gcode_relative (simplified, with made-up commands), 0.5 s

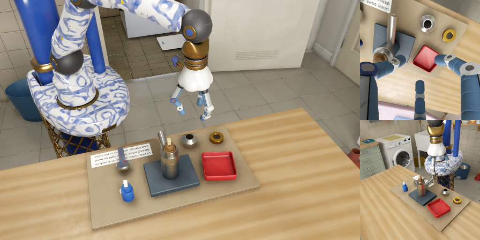R 545 188 218, 0 2 -100, 51 86 1, 55, tips 0 -36 147, 31 18 147, -31 18 147. Camera 1063 -245 781, -60 44 -67, 60 80 -1

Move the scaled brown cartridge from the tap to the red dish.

G91 G1 X14.2 Y-92.3 Z-28.0 A0.2 B0.1 C-17.4 S54.9
